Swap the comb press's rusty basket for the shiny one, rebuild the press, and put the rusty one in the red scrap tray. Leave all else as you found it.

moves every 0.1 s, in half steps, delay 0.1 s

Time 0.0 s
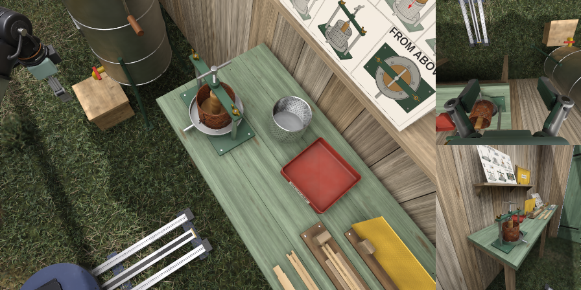C569 R384682365500600500449500586096e374633344

hold
B504500500
B516500500
B531500500
B544500500
B553501500
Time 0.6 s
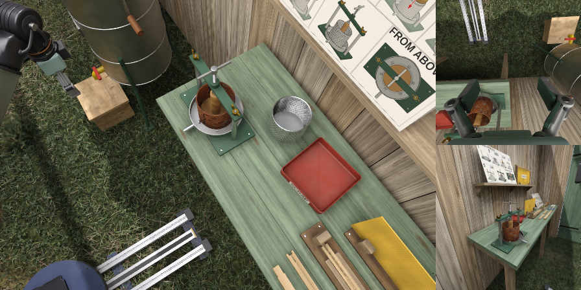C569 R391682369500600500449500586096e380633347

B557501500
B557500500
B551500500
B540501500
B526500500
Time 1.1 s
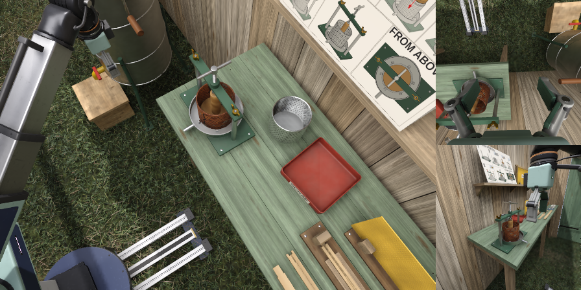C569 R417682385500600500449500586096e405633362

B511500500
hold
hold
hold
hold
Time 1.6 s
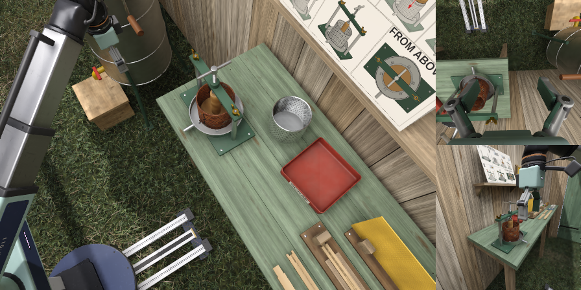C569 R420682387500600500449500586096e410633366

hold
hold
R522502504500512500460
R545506510500526500460
R569508515500538500460
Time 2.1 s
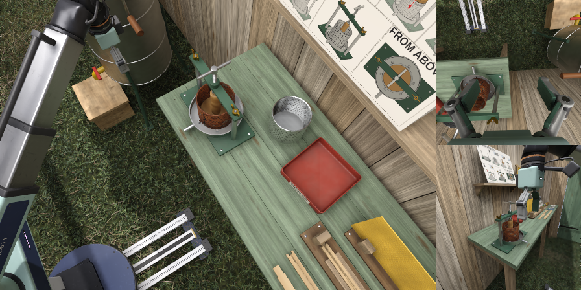C569 R422682388500600500452500588095e411634366

R580506519500544500464
R586504520500546500500
R588502520500548500500
R588502520500548500500
R588500520500550500500
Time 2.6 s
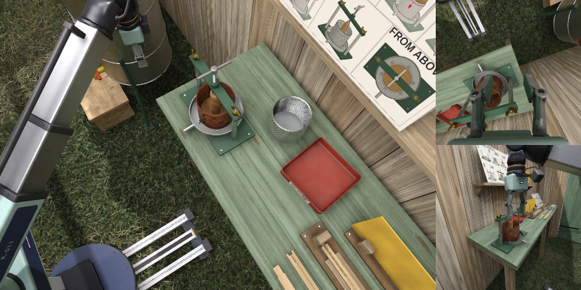C569 R439683391500600500483500598054e426634370

R588500520500550498500
R588500520500548498500
R588500520500548498500
R588500520500548500500
R586506520500548500500
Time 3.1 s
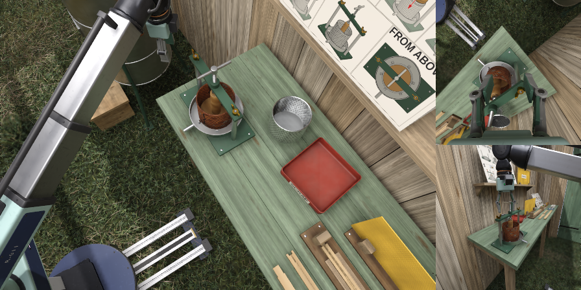C569 R458683396500600500519500598054e443634375

R584514519500548500500
R574532516500548500500
R563548513500546500500
R539554509500534500500
R517548505
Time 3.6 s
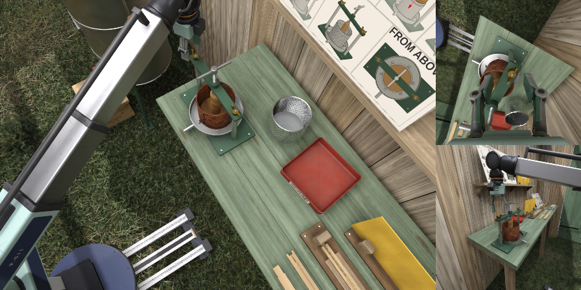C569 R474689399499600500552501585054e459637380

R504532501
R500516500500502498500
hold
R500500500
hold
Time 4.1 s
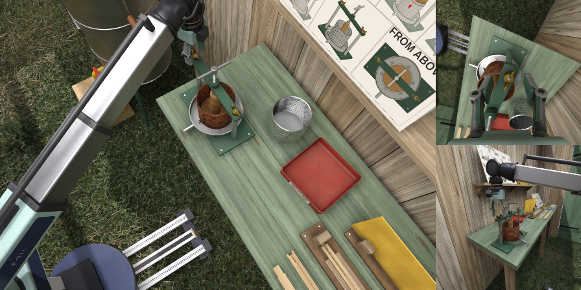C569 R476694400500600500557500582054e461643380

hold
R532506504500492500500
R561512511500484500500
R576514530500480500500
R562508552500478500500
R517502574500478500500
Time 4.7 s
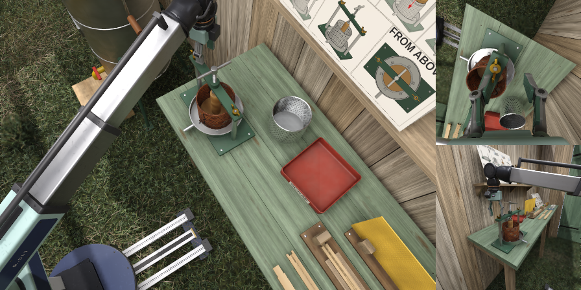C569 R485696402500600500549500587054e468644382

R471502580500476500500
R422500559500476500500
R400500523500478500500
R411498476502478500500
R444500437502478500500
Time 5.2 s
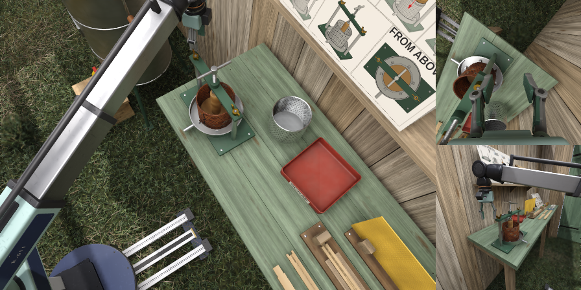C569 R475696414500600500534500594053e463644394

R498500422500478500500
R543500431500478500500
R579500468500478500500
R588500508500478500500
R562500552500478500500
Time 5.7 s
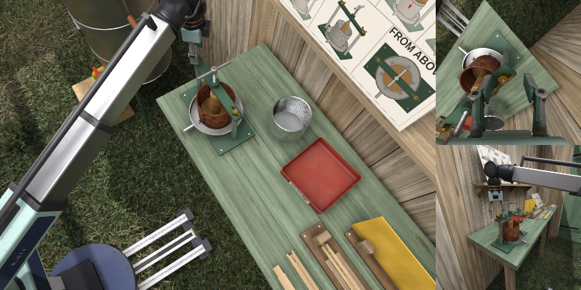C569 R479696402500600500517500598054e462645382

R519500577498478500500
R464498573500478500500
R421498553500476500500
R401498508500476500500
R404498466500478500500
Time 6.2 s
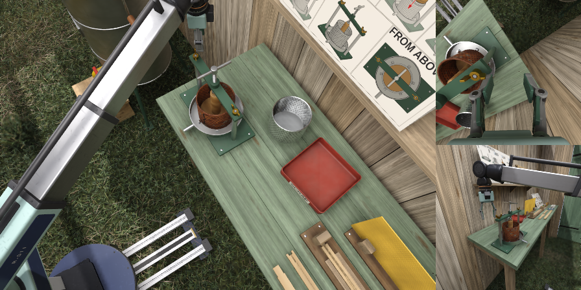C569 R477696415500600500500500600054e465644394

R447500431500478500500
R495500418500478500500
R548500438500478500500
R578500472500478500500
R584500519500478500500
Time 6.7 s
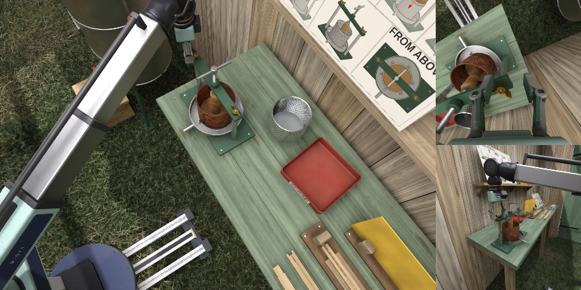C569 R471696402500600500484500599053e456644383

R567500557500478500500
R515500576500478500500
R466500573500476500500
R422500539500476500500
R401498498500478500500
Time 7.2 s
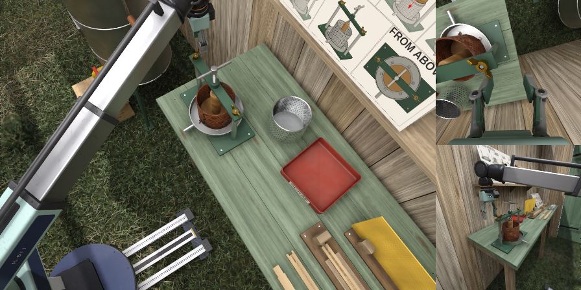C569 R478696413500600500467500594054e465644392

R411498451500478500500
R443498423500478500500
R499500418500478500500
R546500435500478500500
R577500479500478500500
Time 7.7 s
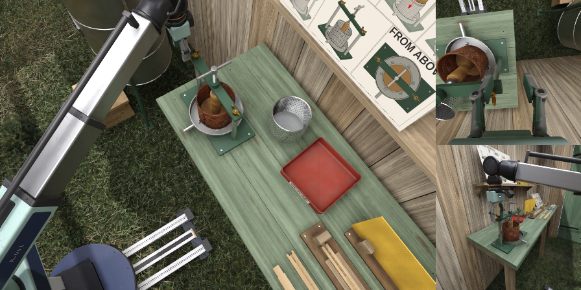C569 R466695403500600500451500587053e451644384

R583500523500478500500
R558500563500478500500
R520500581500478500500
R465498569500476500500
R426500539500476500500
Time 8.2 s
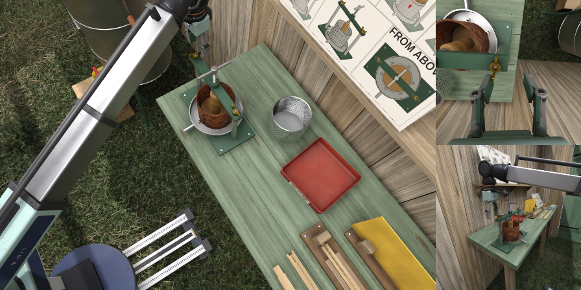C569 R477695410500600500438500578054e464644388

R409500487500478500500
R415500442500478500500
R453498412500478500500
R496498408500480500500
R541500440500486500500
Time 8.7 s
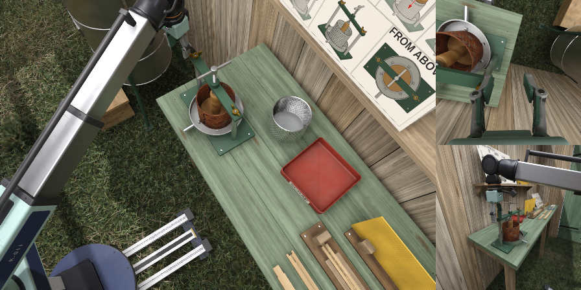C569 R462695404500600500425500566053e450644385

R568500474
R562500495
R541500497
R519500495
hold
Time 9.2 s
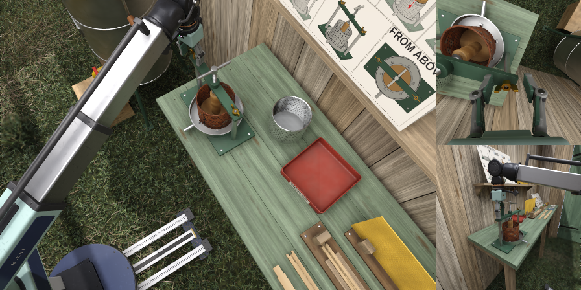C569 R473695398500600500422500563054e458644378

hold
R500500500
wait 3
R507500507500498500500
R514500515
R516500515
R510500510
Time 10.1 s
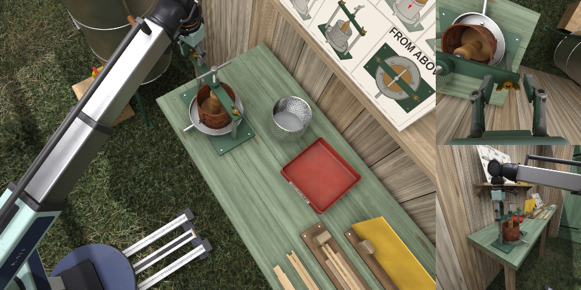C569 R474695399500600500422500562054e460644379

R505500505
R502500502500500500483
hold
hold
hold
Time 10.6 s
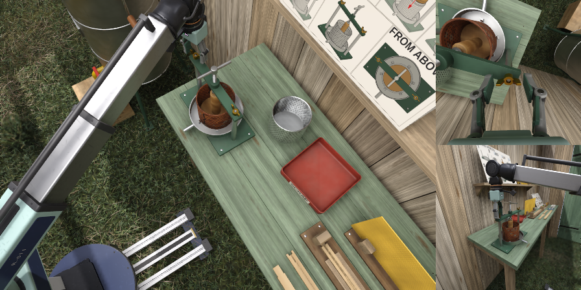C569 R476695400500600500422500562046e461644381

hold
hold
R500480500500496500500
R496462497500494500500
R486458489500498500500
R471476479500504500500
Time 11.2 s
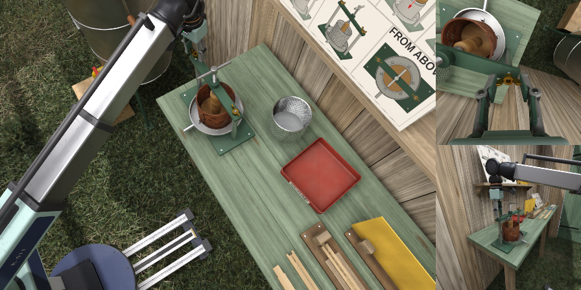C569 R476692400500600500421500561040e461641381

R454514465500510500500
R437548454500516500500
R428576448500518500500
R430594451500520500500
R442608459500520502500
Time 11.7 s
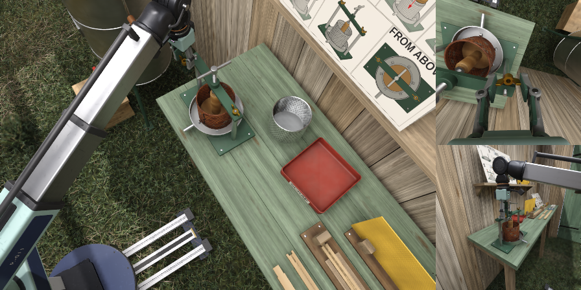C569 R466696393500600500425500567040e451645373

R457620470500522502500
R467628480500522502500
R476630487500522500500
R483630493500520500500
R491628494500520500500
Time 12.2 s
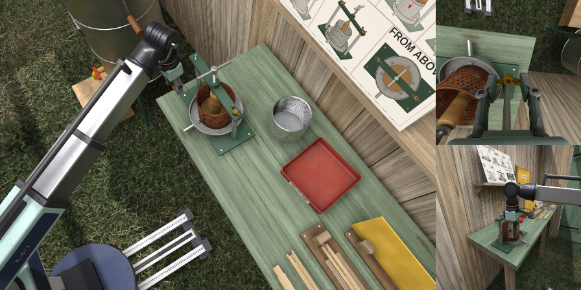C569 R456722386500600500437500578040e442668366

R494616497500518500500
R498598498500514500500
R498572500500510498500
R500548500
R500524500
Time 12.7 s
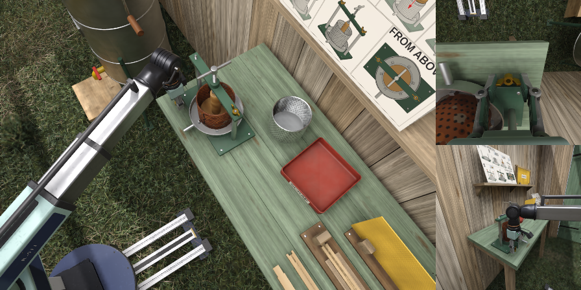C569 R455745386500600500447500585040e441688365

hold
hold
R500502500500500500514
hold
hold
hold
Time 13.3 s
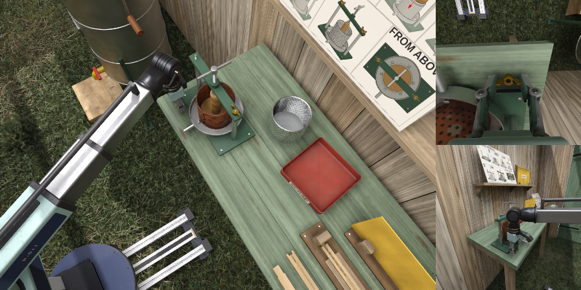C569 R455748386500600500448500585041e441691365

hold
hold
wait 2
R500476500
R500450498500502500500
R504416487500514500500
